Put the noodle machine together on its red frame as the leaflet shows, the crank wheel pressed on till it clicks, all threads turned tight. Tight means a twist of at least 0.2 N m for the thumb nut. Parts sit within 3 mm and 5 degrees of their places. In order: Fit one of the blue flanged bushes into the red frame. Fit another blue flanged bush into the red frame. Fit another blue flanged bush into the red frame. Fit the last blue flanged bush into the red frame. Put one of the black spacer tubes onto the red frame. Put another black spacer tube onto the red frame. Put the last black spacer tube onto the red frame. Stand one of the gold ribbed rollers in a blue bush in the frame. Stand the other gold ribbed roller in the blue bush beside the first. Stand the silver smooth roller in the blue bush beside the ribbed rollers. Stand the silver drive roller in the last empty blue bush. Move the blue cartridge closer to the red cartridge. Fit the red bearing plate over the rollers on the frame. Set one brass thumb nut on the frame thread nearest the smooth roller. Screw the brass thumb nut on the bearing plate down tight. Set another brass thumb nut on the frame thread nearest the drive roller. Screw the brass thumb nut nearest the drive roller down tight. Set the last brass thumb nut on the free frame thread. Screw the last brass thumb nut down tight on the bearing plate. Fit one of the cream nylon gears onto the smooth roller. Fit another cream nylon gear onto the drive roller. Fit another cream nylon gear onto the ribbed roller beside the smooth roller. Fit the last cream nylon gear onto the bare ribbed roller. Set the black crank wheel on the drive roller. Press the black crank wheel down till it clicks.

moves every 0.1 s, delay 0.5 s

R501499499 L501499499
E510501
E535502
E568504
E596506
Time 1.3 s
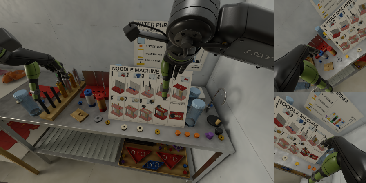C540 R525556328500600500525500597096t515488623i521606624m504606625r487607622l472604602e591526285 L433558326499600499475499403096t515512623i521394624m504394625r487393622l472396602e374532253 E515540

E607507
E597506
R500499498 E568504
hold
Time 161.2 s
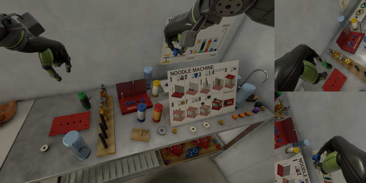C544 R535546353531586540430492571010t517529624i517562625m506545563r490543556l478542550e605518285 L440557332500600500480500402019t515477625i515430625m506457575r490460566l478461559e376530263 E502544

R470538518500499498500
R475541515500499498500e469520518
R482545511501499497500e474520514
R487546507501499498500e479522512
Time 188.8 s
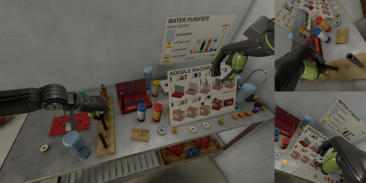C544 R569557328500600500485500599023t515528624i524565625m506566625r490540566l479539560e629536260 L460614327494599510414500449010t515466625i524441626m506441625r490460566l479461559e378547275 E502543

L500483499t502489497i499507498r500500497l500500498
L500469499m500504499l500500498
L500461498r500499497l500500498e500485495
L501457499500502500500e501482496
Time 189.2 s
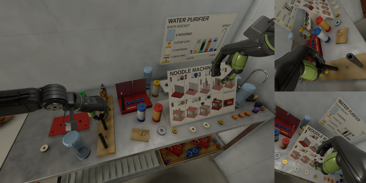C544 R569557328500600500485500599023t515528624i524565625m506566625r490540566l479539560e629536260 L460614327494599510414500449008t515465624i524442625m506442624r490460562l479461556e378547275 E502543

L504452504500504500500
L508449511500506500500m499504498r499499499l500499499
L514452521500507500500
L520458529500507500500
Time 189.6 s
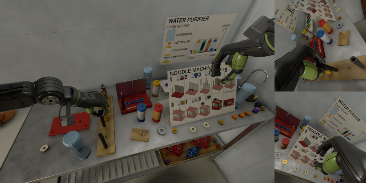C544 R569557328500600500485500599023t515528624i524565625m506566625r490540566l479539560e629536260 L460606327494599510414500449007t515464624i525442626m506443625r490460559l479460553e377545274 E502543

L524466536500507500500t502489496i498508497m500504498r500499499l500499499
L527472540500507500500t502487496i497509497m500505498e534484534
L528475542500507500500t503486495i497510496m500506497r500498499e538486534
R500499498 L528475542501507500500t503485495e541490533
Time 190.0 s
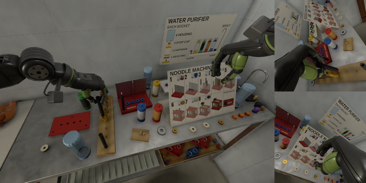C544 R569557329500600500485500599023t515528624i524565625m506566625r490540566l479539560e629536260 L463585331495599511411500454007t515464624i525442626m506443625r490459557l479460552e379538274 E502543

L527476541501506500500e543494531
L526477542500506500500e549495530
L526478543500506499500
L526483542501506499500
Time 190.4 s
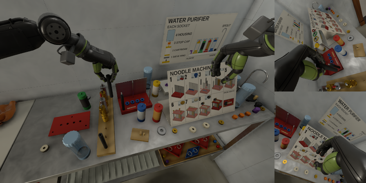C544 R569557328500600500485500599023t515528624i524565625m506566625r490540566l479539560e629536260 L473572347495599511407500464006t515464624i524442626m506443624r490458556l478458551e391530287 E502543

L524501538501506500500
L519522532501506500500
L510533520501505500500
L502533508501503500500
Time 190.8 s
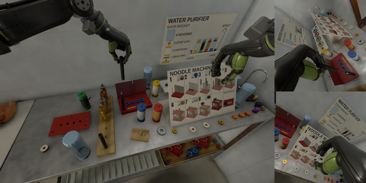C544 R569557328500600500485500599023t515528624i524565625m506566625r490540566l479539560e629536259 L485562365496599511404499474006t515464624i524442625m506444624r490457556l478458551e410527301 E502543

L497521501t502487496i499509497m500504498
L497507499501500499500t501490497i499507498m500503499
hold
hold
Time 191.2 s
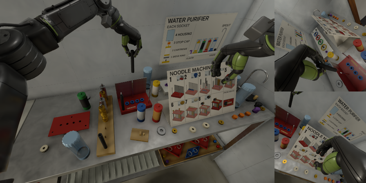C544 R569557328500600500485500599023t515528624i524565625m506566625r490540566l479539560e628536259 L495566381498599511401500483006t515464624i524442625m506444624r490457556l478458551e433531311 E502543

L499500499499500500500i498508497
L497502500
L496504499498500500500
L495504499498500499500
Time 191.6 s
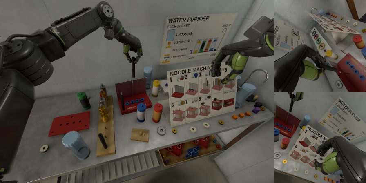C544 R569557328500600500485500599023t515528624i524565625m506566625r490540566l479539560e629536259 L495573382498599512401500485007t515464624i524442626m506443624r490457556l478458551e434537312 E502543

L496503499498500499500
L496503499498500500500e505499500
L497503499498500500500
L497502499
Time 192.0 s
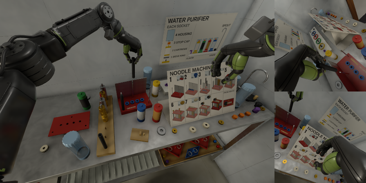C544 R569557328500600500485500599023t515528624i524565625m506566625r490540566l479539560e629536259 L495574382498599511401500485007t515464624i524442626m506443624r490457556l478458551e434537312 E502543

L498502498499500500500
L498500499
hold
hold
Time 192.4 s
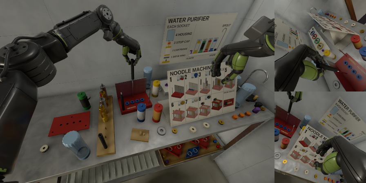C544 R569557328500600500485500599023t515528624i524565625m506566625r490540566l479539560e629536259 L494576382499600507401500485007t515464624i524442626m506443624r490457556l478458551e435538313 E502543

L499502498
L499504498
L498505498
L498505499
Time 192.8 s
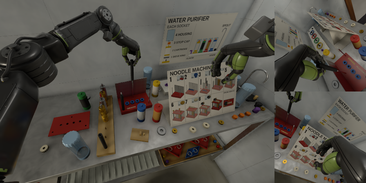C544 R569557328500600500485500599023t515528624i524565625m506566625r490540566l479539560e629536259 L493577382499600506401500485007t515464624i524442626m506443624r490457556l478458551e436538313 E502543

L498505499
L499505498
hold
hold
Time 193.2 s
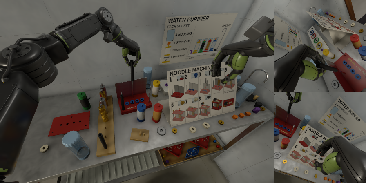C544 R569557328500600500485500599023t515528624i524565625m506566625r490540566l479539560e629536259 L493578382499600506401500485007t515464624i524442626m506443624r490457556l478458551e436539313 E502543

Lt502490497m500504498
hold
hold
hold
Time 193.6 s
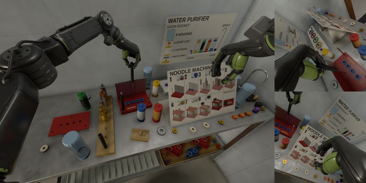C544 R569557328500600500485500599023t515528624i524565625m506566625r490540566l479539560e629536259 L493581382499600506401500485007t515464624i524442626m506443624r490457556l478458551e435540313 E502543

L498499499
hold
hold
hold
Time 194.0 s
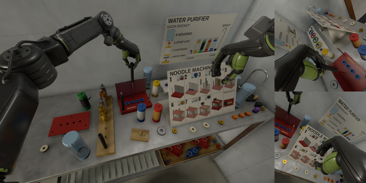C544 R569557328500600500485500599023t515528624i524565625m506566625r490540566l479539560e629536259 L493581382499600506401500485007t515464624i524442626m506444624r490457556l478458551e435540313 E502543

L499513498
L499528498
L498538499
L499539499
L499540499e499520501
L499539499e501518500
